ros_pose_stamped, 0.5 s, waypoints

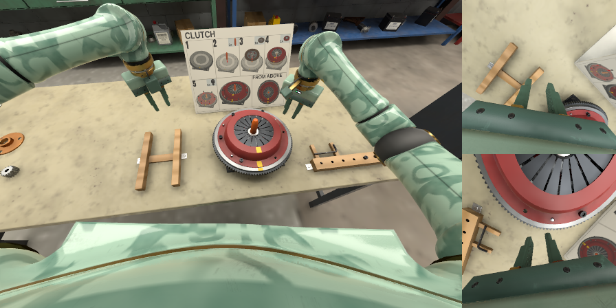R 539 -206 112, 1 0 -100, 59 81 1, 25. L 522 245 159, 1 0 -100, 62 -79 1, 30. Base. Camera 128 1 529, 49 1 -87, 2 -100 0
right_pose: {position: {x: 0.5394, y: -0.2061, z: 0.1119}, orientation: {x: 0.309, y: 0.951, z: 0.002, w: 0.007}}
right_gripper: {position: 0.0251}
left_pose: {position: {x: 0.5217, y: 0.2447, z: 0.1591}, orientation: {x: 0.945, y: 0.327, z: 0.003, w: 0.002}}
left_gripper: {position: 0.0301}
base: {forward: 0.0000, left: 0.0000, turn_left: 0.000}

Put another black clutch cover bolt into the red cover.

right_pose: {position: {x: 0.4512, y: -0.3914, z: 0.1070}, orientation: {x: 0.541, y: 0.841, z: 0.004, w: 0.002}}
right_gripper: {position: 0.0291}
left_pose: {position: {x: 0.5215, y: 0.2449, z: 0.1591}, orientation: {x: 0.945, y: 0.327, z: 0.004, w: 0.001}}
base: {forward: 0.0000, left: 0.0001, turn_left: 0.000}
